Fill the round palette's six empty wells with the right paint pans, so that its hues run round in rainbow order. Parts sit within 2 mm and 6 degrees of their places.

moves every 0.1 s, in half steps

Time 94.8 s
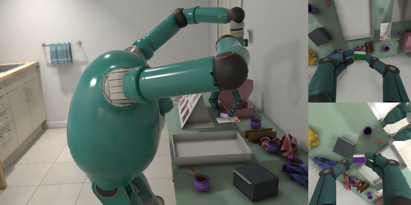C518 R561593489498600497421500561025t500478645i512520647m488520647e545542419 L592572563507600498520501598025t500521645i512478646m488479646e534514616

B491524514
B490527516
B489529517
B488532518
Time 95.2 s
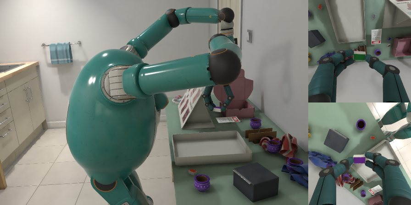C518 R557593505498600496418500557025t500478645i512520647m488520647e545542435 L585572580507600498515501599025t500521645i512478646m488479646e525514630

B487534520
B487535521
B486536521
B486537521
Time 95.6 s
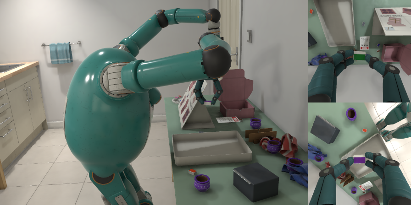C518 R552593527498600496415500552025t500478645i512520647m488520647e544542455 L575572603507600499509501600025t500521645i512478646m488479646e511514649

B486538522
B486537522
Ri500492497m500492498 B485537522
B486537521
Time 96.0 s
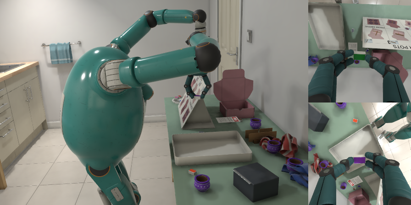C518 R544593549498600496411500546025t500478645i512520646m488520647e542542477 L562572626507600499502501600025t500521645i512478646m488479646e496514668

B486536520
B487534520
B488533519
B488531518
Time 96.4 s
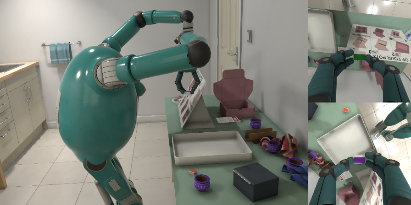C518 R537593566499600496409501541025t500478645i512520646m488520647e538542497 L550572645507600499497501600025t500521645i512478646m488479646e480514685

B489529517
B490526515
B491523513
B493520511
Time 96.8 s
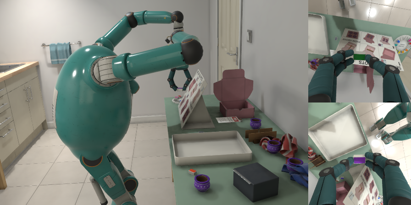C518 R528593583499600496407501536025t500478645i512520646m488520647e534542512 L538572663507600500491501600025t500521645i512478646m488479646e467514697

B494517510
B495513508
B497509506
B498506503
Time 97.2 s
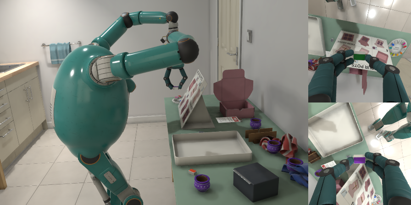C518 R524593591499600496406501534025t500478645i512520646m488520647e532542519 L532572670507600500489501599025t500521645i512478646m488479646e461514703

hold
B502503502
B507507507
B512512511
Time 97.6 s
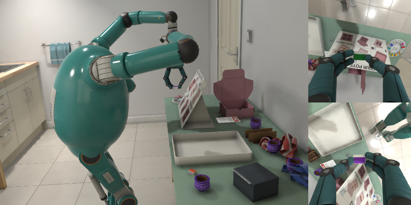C518 R525593593499600496406500533025t500478645i512520646m488520647e533542523 L531572672508600501488500599025t500521645i512478646m488479646e460514705

B517518515
R502500505 B521523519
B525526522
B528529525
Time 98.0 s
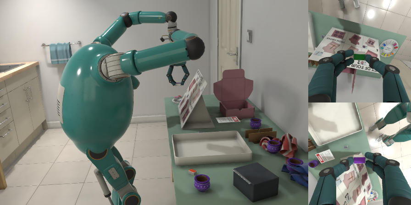C518 R530593611499600496404500528025t500478645i512520646m488520647e542542541 L532572691507600501482501598025t500521645i512478646m488479646e459514719

B531532528
B533535530
B534537531
B534537531
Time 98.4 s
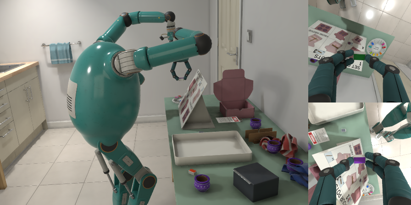C518 R536593640500600496402500519025t500478645i512520646m488520647e554542571 L531572719507600501474501596025t500521645i512478646m488479646e455514741

B534537532
B534537531
B533535530
B531533528
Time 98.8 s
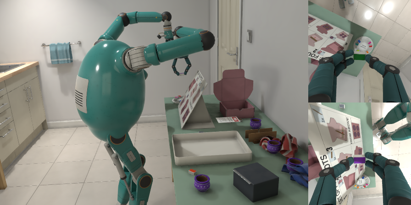C518 R539593671500600496400500509025t500478645i512520646m488520647e564542603 L527572750507600502464501593025t500521645i512478646m488479646e449514763

B528530526
B525526523
Lt500489496i500507498m500508498 B521522519
B517518515
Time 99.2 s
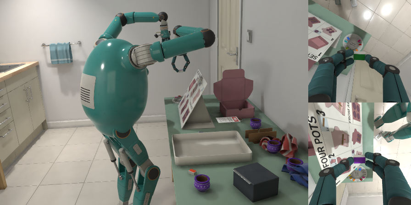C518 R540593694500600496400500502025t500478645i512520646m488520647e569542628 L522572772507600502458501591025t500521645i512478646m488479646e443514780

B513513511
B508508507
hold
hold
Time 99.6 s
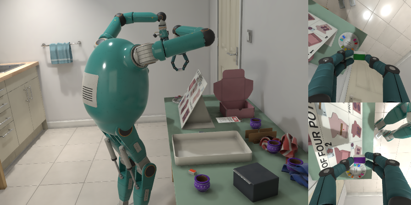C518 R540593702500600496400500500025t500478645i512520646m488520647e571542637 L520572779507600502456501590025t500520645i512478646m488479646e441514785

hold
hold
hold
L513524497
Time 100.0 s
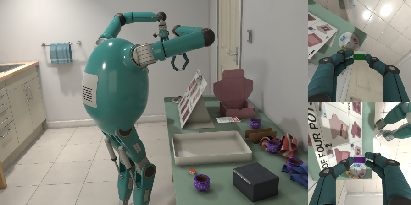C518 R540593701500600496400500500025t500478645i512520646m488520647e571542636 L520572778507600503456501590025t500520645i512478646m488479647e441514785

L529550490
L541576488
L550592484
L554602482500498500500
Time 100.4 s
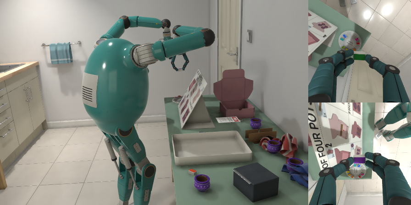C518 R540593701500600496400500500025t500478645i512520646m488520647e571542637 L528588775506600502456501590025t500520645i512478646m488479647e451521785

L556604479
L556606476501496498500
L556608473
L554606469498498499500
